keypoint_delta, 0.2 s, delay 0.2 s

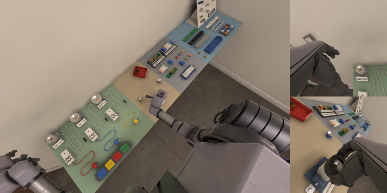R 117 899 344, 0 100 0, 47 0 88, 49, tips 14 14 124, 23 78 125, 5 77 125, -12 43 56, -28 40 50. L -599 636 -76, -12 98 15, 96 15 -25, 96, tips 15 12 123, 26 -105 124, 5 -106 125, -16 -106 122, -40 -102 103. Base. Camera 998, 0 93 36, 100 0 0

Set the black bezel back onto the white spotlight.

R498501499478501553520500449t505524496i499488499m500488497r500500500l500500500 L499499500 B500500500
